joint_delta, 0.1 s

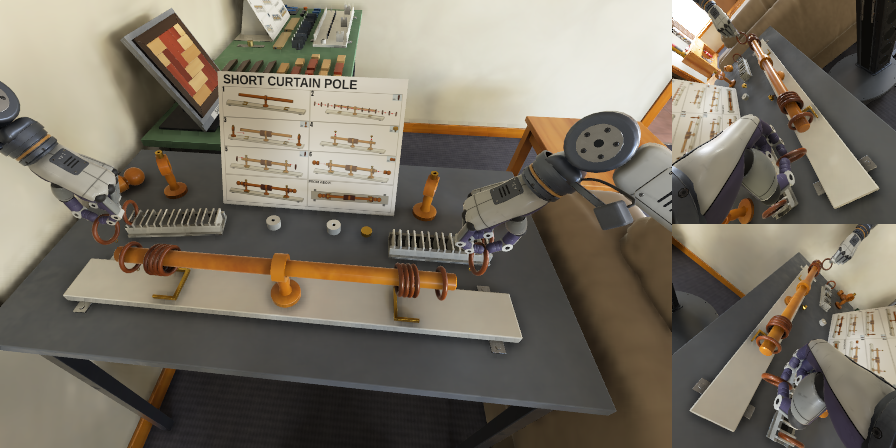R joints 65 52 -57 104 98 -83 -43, 492 -198 135, 1 -13 -99, 0 99 -13, 0, tips 17 36 106, 19 53 108, 7 45 63, -10 43 56, -22 42 51. L joints 74 72 -70 77 113 -91 -84, 495 463 135, 0 13 -99, -1 99 13, 0, tips 18 -36 106, 19 -54 108, 6 -45 63, -10 -43 56, -22 -42 51. Torso joints 627. Base. Camera 130 8 559, 69 7 -72, 10 -100 0

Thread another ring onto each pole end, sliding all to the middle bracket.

R457541506574500537523501t501506498i501495497m500500501r500499500l500500500 L456560501572531536489501t501494497i501506497m500500501r500500500l501500500 B500500500
